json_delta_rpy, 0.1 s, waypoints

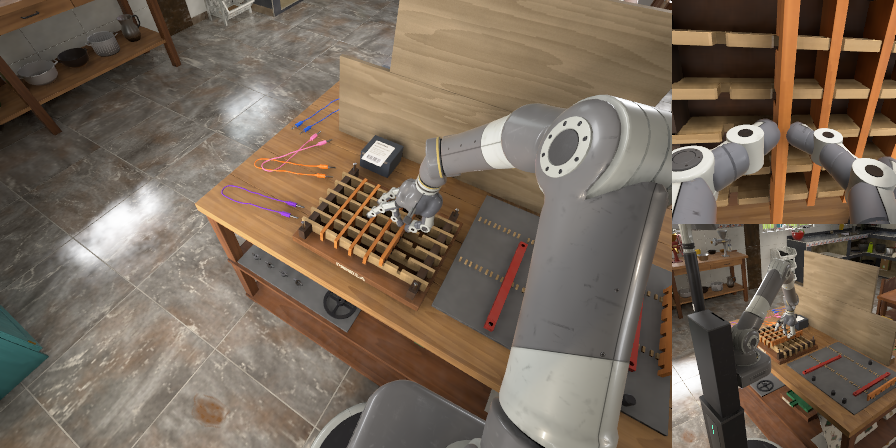R 590 289 112, 1 15 -99, 7 99 15, 4, tips 0 -15 176, 30 97 176, 0 12 178, -30 95 176. Base. Camera 4 193 872, 52 28 -81, 48 -88 0

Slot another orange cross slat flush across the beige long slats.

{"arm": {"position": {"x": -0.2, "y": 0.6, "z": -16.0}, "grip": 0.00, "thumb": {"thumb_x": 0.0, "thumb_y": 14.6, "thumb_z": -5.7}, "index": {"index_x": 0.0, "index_y": -0.4, "index_z": 0.2}, "middle": {"middle_x": 0.0, "middle_y": -20.3, "middle_z": -10.3}, "ring": {"ring_x": 0.0, "ring_y": -0.4, "ring_z": 0.2}}, "base": {"forward": 0.7, "left": 0.0, "turn_left": 0.0}}
